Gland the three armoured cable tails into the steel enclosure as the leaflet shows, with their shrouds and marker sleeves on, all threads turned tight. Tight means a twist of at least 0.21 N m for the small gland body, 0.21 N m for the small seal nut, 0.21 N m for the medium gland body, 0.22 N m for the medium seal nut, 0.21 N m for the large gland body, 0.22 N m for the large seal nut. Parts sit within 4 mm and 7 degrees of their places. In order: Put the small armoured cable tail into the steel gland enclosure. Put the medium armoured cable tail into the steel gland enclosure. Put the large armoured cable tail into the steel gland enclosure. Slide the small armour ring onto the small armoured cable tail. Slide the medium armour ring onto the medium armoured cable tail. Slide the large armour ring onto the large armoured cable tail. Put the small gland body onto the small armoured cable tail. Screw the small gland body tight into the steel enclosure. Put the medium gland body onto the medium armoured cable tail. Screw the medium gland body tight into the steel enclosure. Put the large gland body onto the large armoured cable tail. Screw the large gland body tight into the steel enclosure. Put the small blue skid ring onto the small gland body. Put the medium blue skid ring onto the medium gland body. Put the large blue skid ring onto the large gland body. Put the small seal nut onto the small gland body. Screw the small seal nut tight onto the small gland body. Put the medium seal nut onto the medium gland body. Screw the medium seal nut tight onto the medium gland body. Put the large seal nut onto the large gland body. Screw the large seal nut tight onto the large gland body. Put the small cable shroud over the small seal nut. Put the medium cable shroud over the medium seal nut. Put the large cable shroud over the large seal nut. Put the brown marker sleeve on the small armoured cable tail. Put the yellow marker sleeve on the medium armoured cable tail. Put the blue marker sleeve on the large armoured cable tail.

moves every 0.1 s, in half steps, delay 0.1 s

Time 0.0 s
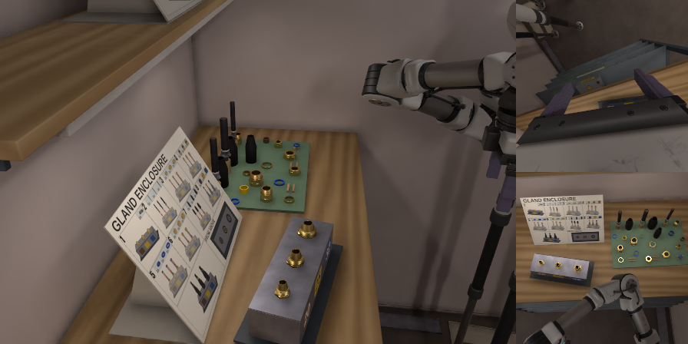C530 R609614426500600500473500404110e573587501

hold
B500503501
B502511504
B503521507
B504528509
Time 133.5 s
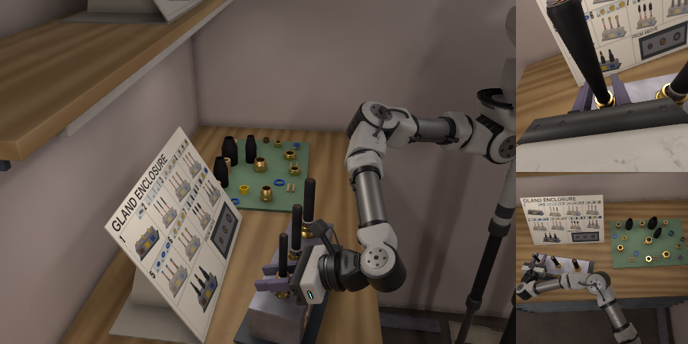C530 R500652410413538531533500594033e562603478

R539494483
R539496481
R538496483
R528498497
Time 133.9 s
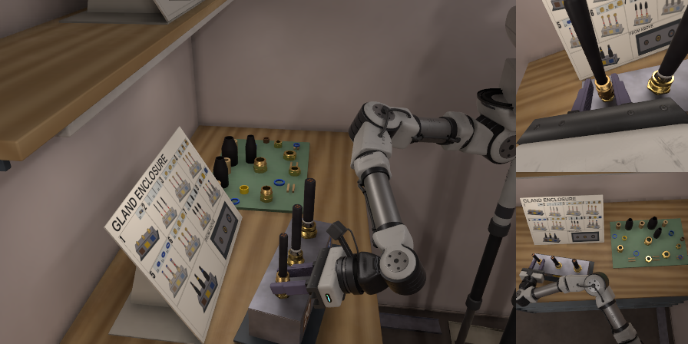C530 R508651408413538531533500594034e562603476

R516498507
R491502516
R473502517
R463504519
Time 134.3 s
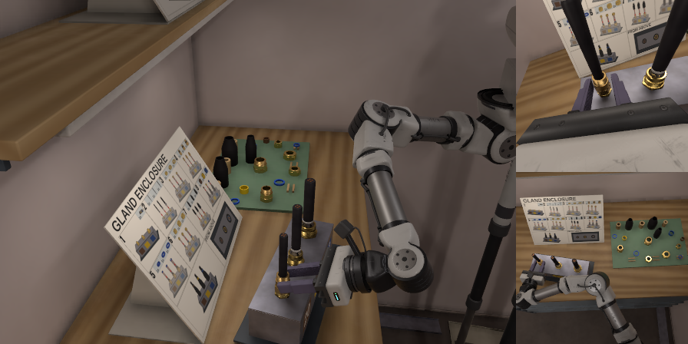C530 R509650408413538530532500595033e562602476

R462506517
R462506517
R464506517
R474504503
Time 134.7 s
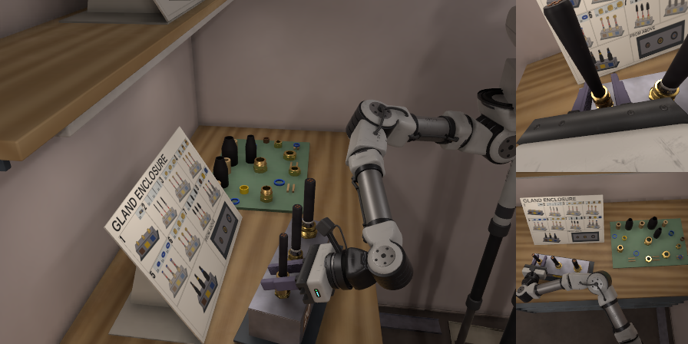C530 R502651411413539530533500595033e561603479

R486502490
R509498482
R527496483
R535496481
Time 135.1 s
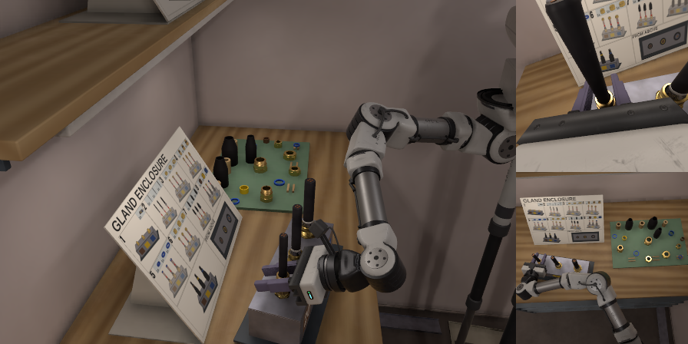C530 R500652410413539531533500594033e561604478

R537494481
R539494481
R538494483
R528496497
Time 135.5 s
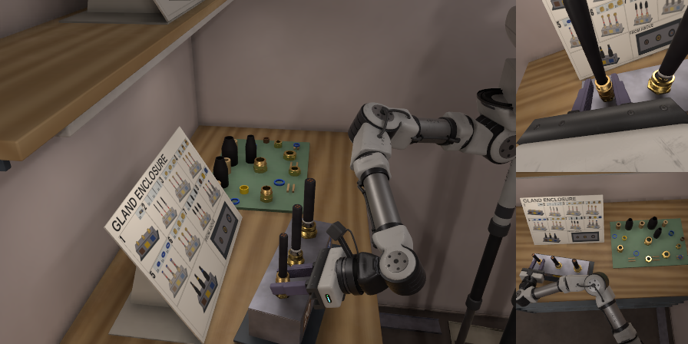C530 R508651408413538531533500594033e562603476

R514498510
R493502518
R474504515
R464506517
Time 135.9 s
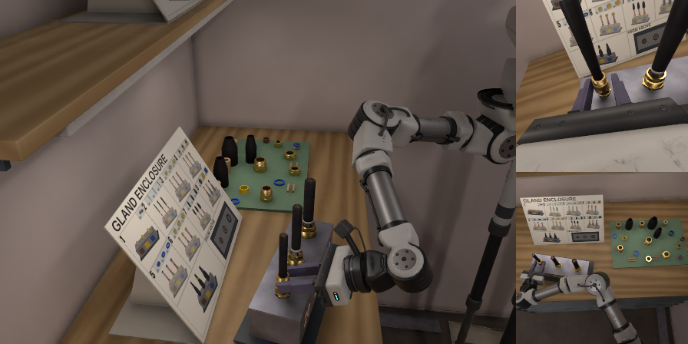C530 R509651409413538530532500595033e562602477

R463506519
R462506517
R462506517
R472504503
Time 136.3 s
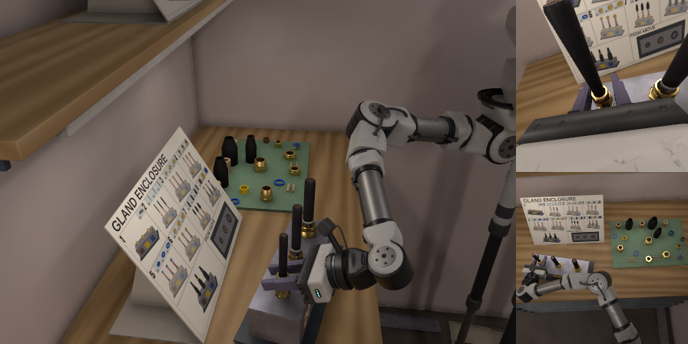C530 R502651411413539530533500595033e561603479

R486502488
R509500482e506496479
R524496485
R522498488
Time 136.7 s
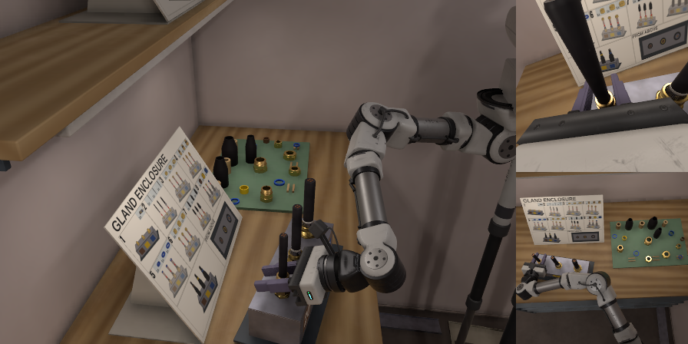C530 R500652410413538531533500594033e562604477

R511498492
hold
hold
hold
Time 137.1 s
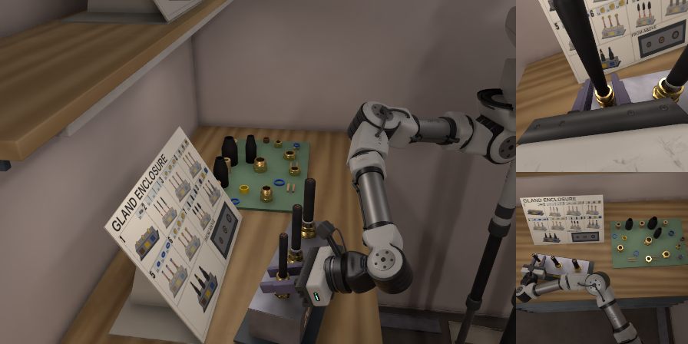C530 R502652409413538531533500594033e562603477

R516498489
R532496484
R539494481
R538494483
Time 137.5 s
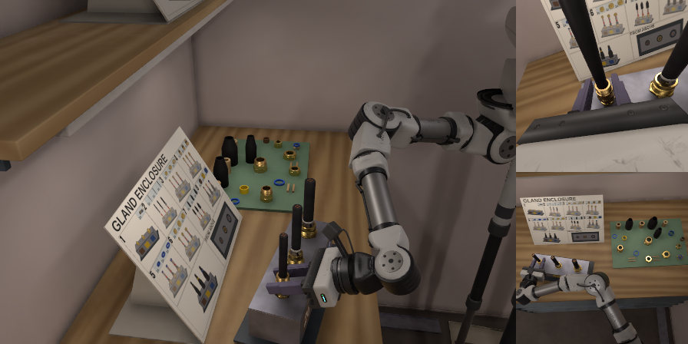C530 R506651408413538531533500594033e562603476

R528496495
R514500510
R491502516
R472502515
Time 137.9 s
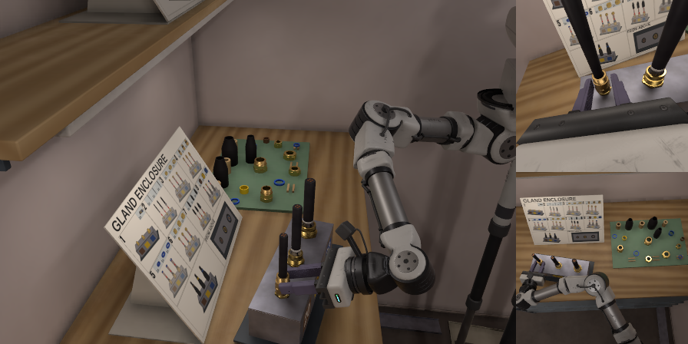C530 R510651408413538530533500595033e562602476

R464504517
R463506519
R463506519
R464506515
